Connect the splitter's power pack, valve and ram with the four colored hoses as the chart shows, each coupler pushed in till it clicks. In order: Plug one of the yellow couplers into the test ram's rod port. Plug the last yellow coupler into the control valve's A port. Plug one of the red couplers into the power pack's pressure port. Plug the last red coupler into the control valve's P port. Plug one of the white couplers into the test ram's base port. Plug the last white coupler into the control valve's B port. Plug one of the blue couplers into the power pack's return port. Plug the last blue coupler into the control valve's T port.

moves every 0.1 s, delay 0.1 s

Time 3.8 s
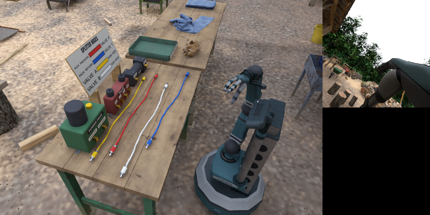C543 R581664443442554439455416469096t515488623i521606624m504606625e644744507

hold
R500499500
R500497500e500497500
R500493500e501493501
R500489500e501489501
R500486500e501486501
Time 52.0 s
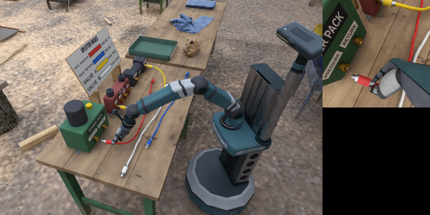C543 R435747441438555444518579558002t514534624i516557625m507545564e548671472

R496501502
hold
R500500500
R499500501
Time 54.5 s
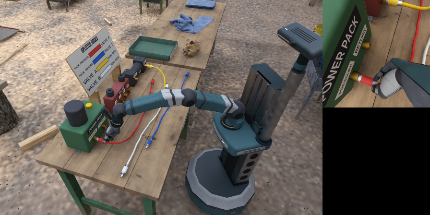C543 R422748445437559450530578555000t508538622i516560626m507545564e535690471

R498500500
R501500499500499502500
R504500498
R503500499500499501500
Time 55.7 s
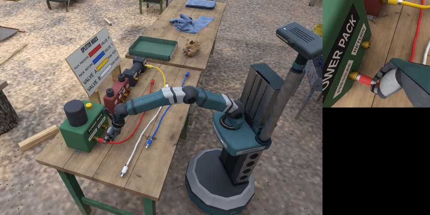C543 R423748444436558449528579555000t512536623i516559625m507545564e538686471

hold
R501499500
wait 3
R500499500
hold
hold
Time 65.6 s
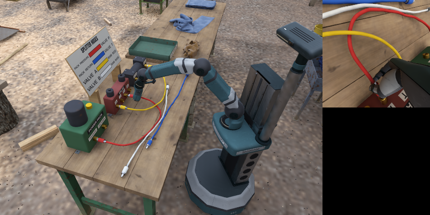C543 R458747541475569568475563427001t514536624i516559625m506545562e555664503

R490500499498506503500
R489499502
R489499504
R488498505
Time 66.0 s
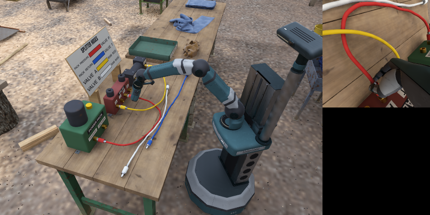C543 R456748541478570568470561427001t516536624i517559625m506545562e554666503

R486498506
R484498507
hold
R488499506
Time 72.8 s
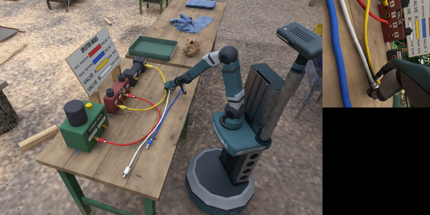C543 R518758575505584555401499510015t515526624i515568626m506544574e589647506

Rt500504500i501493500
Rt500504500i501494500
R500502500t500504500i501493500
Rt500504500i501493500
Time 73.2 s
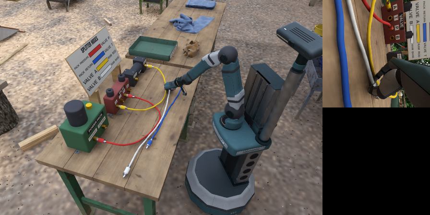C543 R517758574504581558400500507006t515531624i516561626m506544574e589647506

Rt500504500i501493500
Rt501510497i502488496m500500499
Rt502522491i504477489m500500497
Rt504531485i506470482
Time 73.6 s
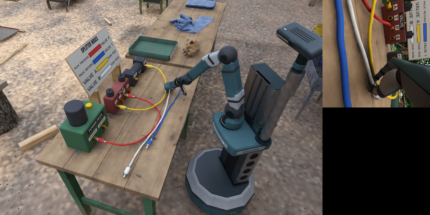C543 R517758575504581558400500507002t515533624i516557626m506544574e588647507

Rt503533485i506468483m500500497
Rm500500497
Rm500500497
Rm500500497
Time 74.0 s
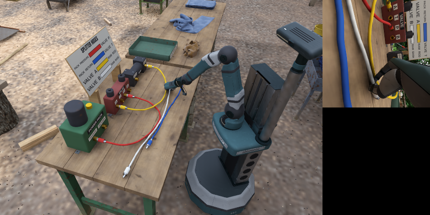C543 R517758575504581558400500507001t515534624i516557626m507544569e588647507

hold
Rm500500497
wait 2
R500491500501499500500m500500497
R499481500501498499500
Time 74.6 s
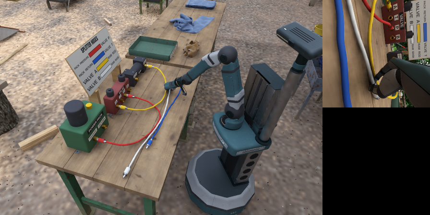C543 R517758575504581558400500507001t515534624i516557626m507544566e588647507

R495475501504493494500
R490476502507486488500m500501498
R485482503511480483500
R482487503513475481500
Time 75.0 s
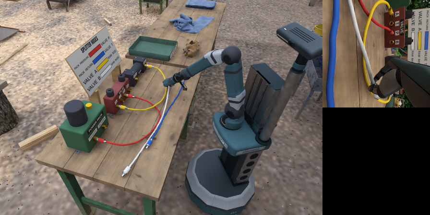C543 R515748575504576565401511493002t515534624i516557626m507545563e592646503

R480493504514473480500
R479496504514473481500
R478498505514472481500
R477499506514471481500
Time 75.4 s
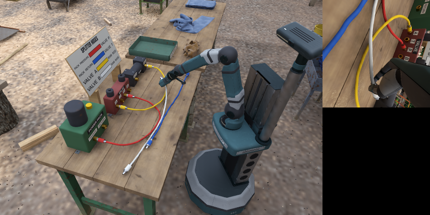C543 R505745578494560580420546460002t515534624i516557626m507545563e586648505

R476500506513471481500
R476501507513471482500
R475502508512470483500
R474503508511471484500
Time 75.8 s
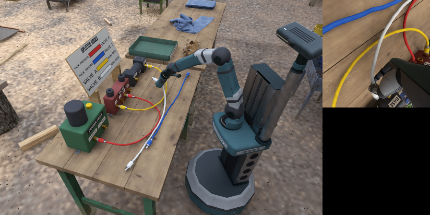C543 R496745581477550584452569446002t515534624i516557626m507545563e581650509

R472504509509475487500
R472505509507481490500
R476506508504489494500
R481505506502495498500
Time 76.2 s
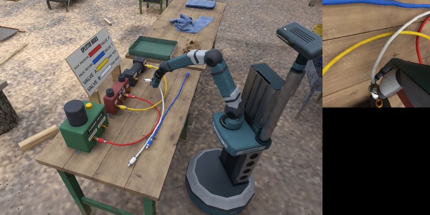C543 R484747584459546579483581444002t515534624i516557626m507545563e572656513

R490503503
R496501501500499500500
hold
hold
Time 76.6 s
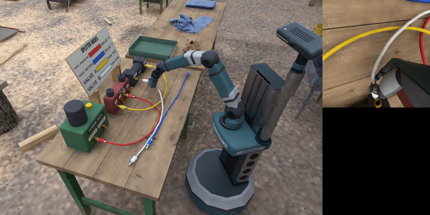C543 R480748586458546578486582444002t515534624i516557626m507545563e568659516

R495500500499501501500
R489500502498502501500
R486500503498502501500
R487500503
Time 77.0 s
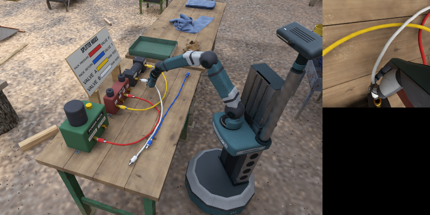C543 R476748587459547578484581443002t515534624i516557626m507545563e566661517

R489499503
R490500503
R490499503500500501500
R488498503500500501500
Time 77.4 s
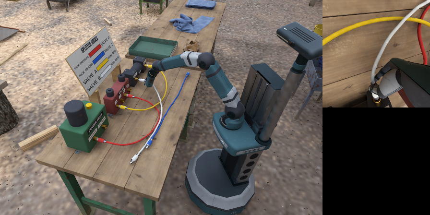C543 R473748588459548578484580443002t516534624i516557626m507545563e564663518

R487499504
R487498505
R485497506
R484497507
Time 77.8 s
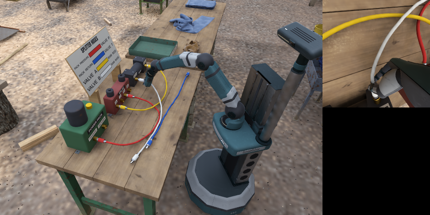C543 R471748588460548578484580442001t518535624i517557626m507545563e562665519

R487499506500500501500
R488497505
R488498504
hold
hold
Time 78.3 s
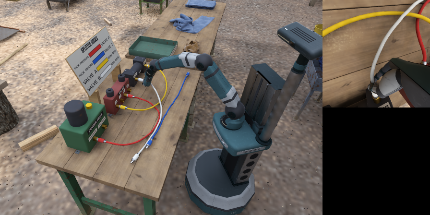C543 R470748589460549578484579441001t519535624i517557626m507545563e561666519

R492499503
R497499501
R501500500
R504501499
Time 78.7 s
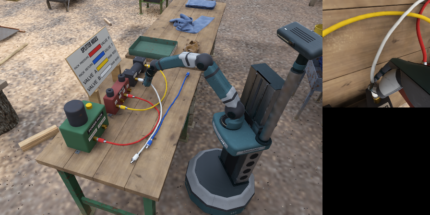C543 R470748588460548578483580442001t518535624i517557626m507545563e561666519

R503501498
R502500498
hold
hold
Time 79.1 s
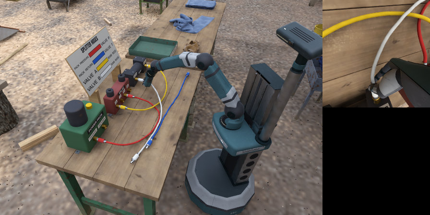C543 R471748588459547578483580443001t517535624i516557626m507545563e562665518

R501500499500501500500t502531486
Rt501522491i504477489m500500502
Rt499504498i501496497m500499504
R501499499t498491500i499510499m500498509
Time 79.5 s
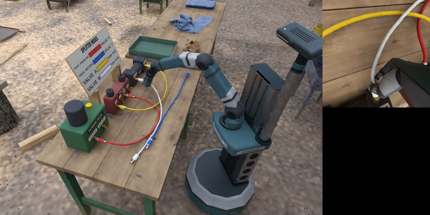C543 R471748588460547578482580442002t517534624i517558626m507545564e562665518

R503495494500499500500t498489501i498512500m500499506
R504488488t498488501i498513500
R504482481498502501500t499494500i499506500m500500502
R503480476495506503500t500499500i500501500
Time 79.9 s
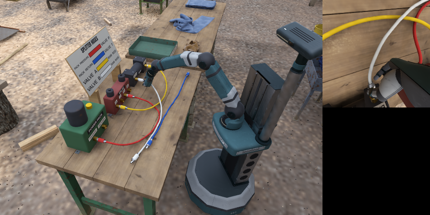C543 R472744584459548578481579442019t514523624i515571625m507544570e565661516

R500477467491514508500m499500502
R499475458487521511500m499500502
R497478446483524513500i500499500m500500502
R497485438482524513500m500500502
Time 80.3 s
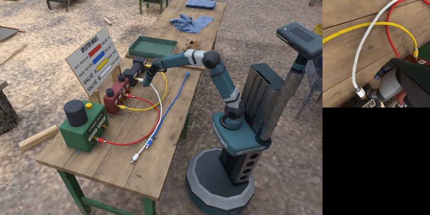C543 R472736570470555578460567438018t515524624i515570625m506543572e569656510

R497492433481522512500
R497496431481519511500
R497498430481518511500
R498498431481517510500
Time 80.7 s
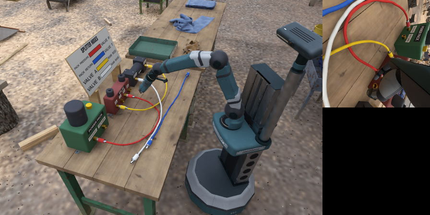C543 R472733543482570569431541440017t515524624i515570625m506543574e576651500

R498498431480517509500
R498499431479517508500
R498499431478516507500
R498499431478516506500
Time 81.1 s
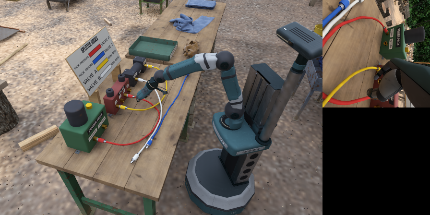C543 R471733512487587547413513453017t515524624i515570625m506543574e582647491

R498499431477515506500
R498500431476515505500
R499499432476515504500
R499500432475515503500
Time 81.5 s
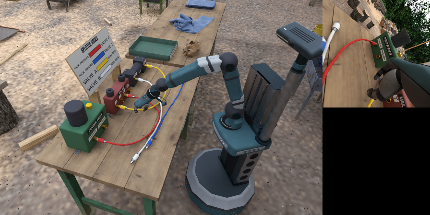C543 R471733487488596523405495469017t515524624i515570625m506543574e584646488

R499501431474515502500
R499504432473515501500
R499510435472516499500
R500517440471518498500
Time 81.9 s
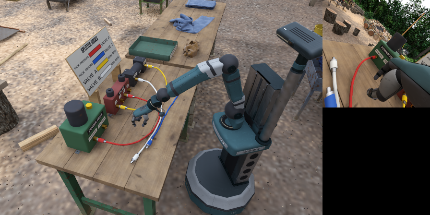C543 R470734456487598485401486498017t515524624i515570625m506543574e583647482

R500524447470519498500
R501527455471518497500
R501526466476515497500
R501522476482512498500
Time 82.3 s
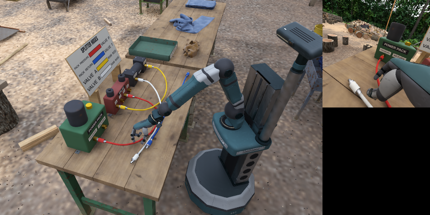C543 R470744436482586453404495527017t515524624i515570625m506543574e576650477

R500515487489507498500
R500508493494504499500
R500503497
hold
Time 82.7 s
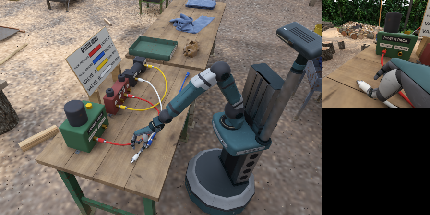C543 R470748432480581445406500534017t515524624i515570625m506543574e573652475

hold
hold
R500506500t500505500i500495500
R500513500
R500518500i500495500
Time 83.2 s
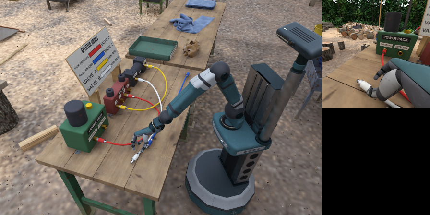C543 R470750432480581445406500534014t515526624i515568626m506543574e573652475

R500518500t500504500i500494500
R500517500t500504500i500495500
R500514500t500504500i500494500
R500509500t500504500i501494500
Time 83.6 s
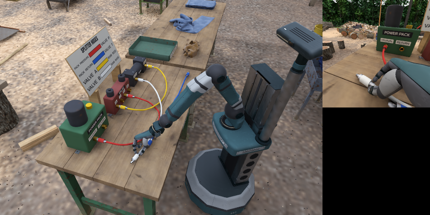C543 R470758432480581445406500534005t515532624i515561626m506543574e568655473

Rt500499500i501494500
Rt500506498i501493498
Rt502518493i503482492m500500497
Rt503531487i505474486
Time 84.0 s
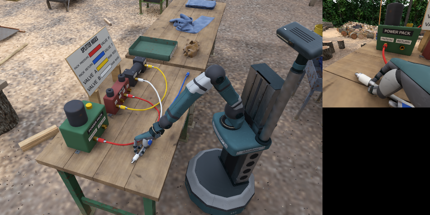C543 R470759432480581445406500534003t515532624i516557625m506543574e567655473

Rt504532486i506472485m500500497
Ri506471485m500500497
Rm500500497
Rm500500497
Rm500500497
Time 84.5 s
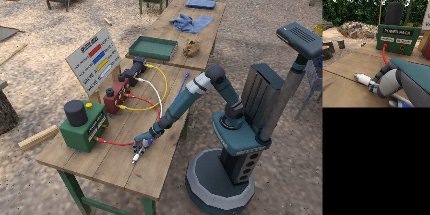C543 R470759432480581445406500534001t515534624i516557625m506544568e567655473

hold
Rm500500497
hold
Ri506470485m500500497
R500498500
R500490500
R500480502499501500500t504531486i506470484m500501498
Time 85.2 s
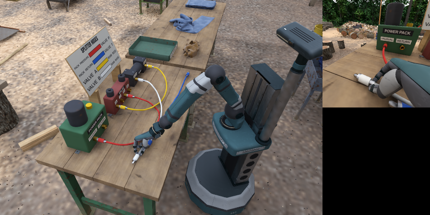C543 R470758432480581445406500534001t515534624i516557625m506544564e568655473

R501468508498503499500
R502460517496507497500
R502458534494513494500
R503462549492518492500
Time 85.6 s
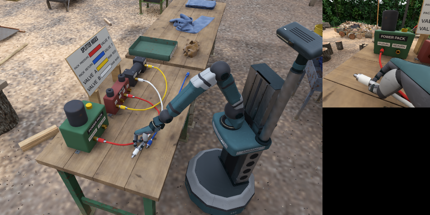C543 R470744437478579443409504540002t515534624i516557625m506545563e578649478

R504473561491522493500
R505484568491523494500
R505494571492523494500
R505499573492524494500
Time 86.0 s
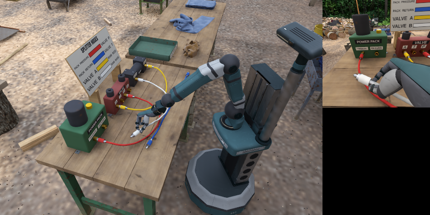C543 R471735458470575441423517561002t515534624i516557625m506545563e586646484

R504501573492524495500
R505501574492524496500
R505501574492524497500
R506502574492524497500
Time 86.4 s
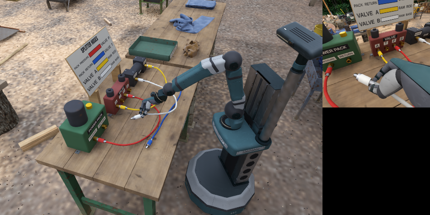C543 R473734486455570445449531580002t515534624i516557625m506545563e589645489

R505502574492524497500
R505502574492524497500
R505503574492524498500
R506506573492524498500
